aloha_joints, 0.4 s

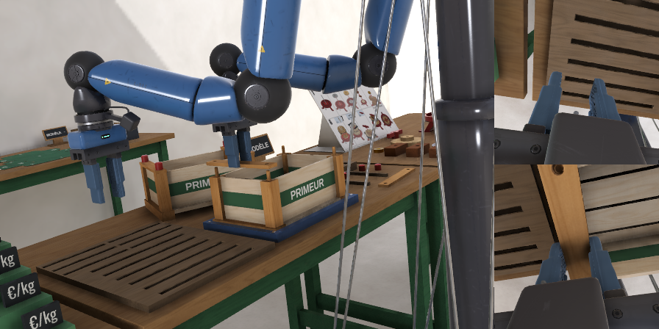R joints -43 12 94 0 -106 42, 391 76 155, 0 0 -100, 1 -100 0, 29. L joints 31 5 105 0 -110 -30, 407 410 167, 0 0 -100, 2 -100 0, 34. Torso joints 825. Base. Camera -489 939 383, 69 -70 -19, -72 -68 -13
[0.538, 0.089, 1.826, -0.001, -1.917, -0.523, 0.36, -0.754, 0.207, 1.637, -0.001, -1.843, 0.741, 0.31, 0.825, 0.000, 0.000, 0.000]

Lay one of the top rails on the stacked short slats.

[0.538, 0.089, 1.827, -0.001, -1.917, -0.523, 0.36, -0.757, 0.203, 1.622, -0.001, -1.824, 0.744, 0.00, 0.825, 0.000, 0.000, 0.000]
